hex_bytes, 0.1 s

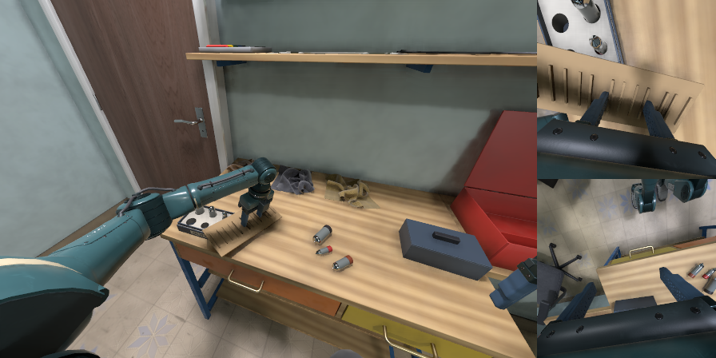R 411 314 115, 0 100 0, -94 0 34, 110. L -58 490 473, -22 97 6, 69 11 71, 60. Base. Head 20 34. Camera 1312, 0 56 83, 100 0 0

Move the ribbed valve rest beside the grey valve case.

8008008008008008000007FB8077E37F67F47FC7FB800800800800800
